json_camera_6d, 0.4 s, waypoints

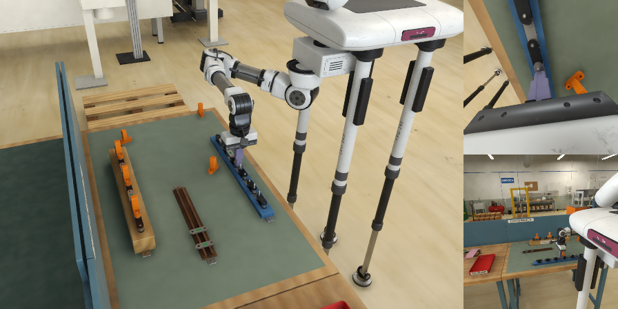R 24 25 1419, -2 82 57, -93 20 -31, 0. Base. Camera 1738, 1 -82 -57
{"arm": {"position": [0.024, 0.025, 1.419], "rotation": [0.370, 0.532, -0.762, -0.929, 0.197, -0.314], "gripper": 0.000}, "base": [0.000, 0.000, 0.000]}

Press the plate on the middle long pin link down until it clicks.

{"arm": {"position": [0.023, 0.015, 1.410], "rotation": [0.372, 0.529, -0.763, -0.928, 0.203, -0.312], "gripper": 0.000}, "base": [0.000, 0.000, 0.000]}
